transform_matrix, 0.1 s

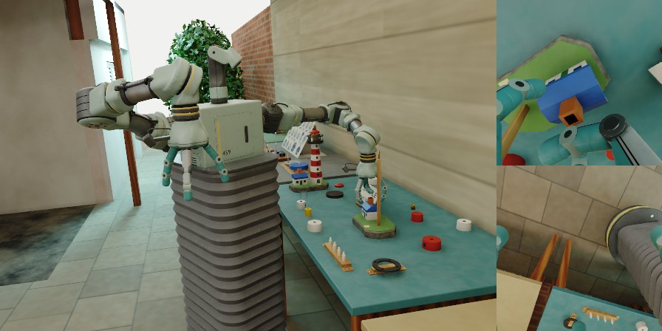R 473 -398 391, 0 0 -100, -78 63 0, 142, tips 0 -82 147, 71 41 147, -71 41 147. L 340 461 109, 1 3 -100, -83 56 1, 62, tips 0 -27 108, 39 -23 147, -39 -22 148. Base. Camera 1270 -850 643, -77 59 -23, 62 78 -7
right matrix: -0.626 -0.780 -0.002 0.473 -0.780 0.626 0.000 -0.398 0.001 0.001 -1.000 0.391; gripper: 0.142; thumb: 0.000 -0.082 0.147; index: 0.071 0.041 0.147; middle: -0.071 0.041 0.147
left matrix: -0.563 -0.826 0.009 0.340 -0.826 0.563 0.033 0.461 -0.032 0.011 -0.999 0.109; gripper: 0.062; thumb: 0.000 -0.027 0.108; index: 0.039 -0.023 0.147; middle: -0.039 -0.022 0.148
base: 0.000 0.000 0.000

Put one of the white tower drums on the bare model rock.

right matrix: -0.625 -0.780 -0.002 0.474 -0.780 0.625 -0.001 -0.398 0.002 0.001 -1.000 0.390
left matrix: -0.563 -0.827 0.009 0.340 -0.826 0.563 0.033 0.461 -0.032 0.011 -0.999 0.109; gripper: 0.069; index: 0.043 -0.025 0.147; middle: -0.043 -0.025 0.147
